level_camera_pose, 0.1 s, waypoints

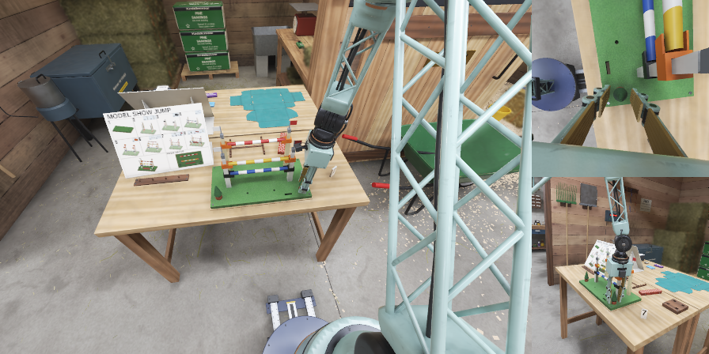R 164 697 581, -12 99 1, 13 0 99, 52. Base. Camera 754, 0 75 66, 100 0 0
R541674395488599501513500599052 B500500500

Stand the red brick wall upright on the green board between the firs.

R541672395488599502513500599052
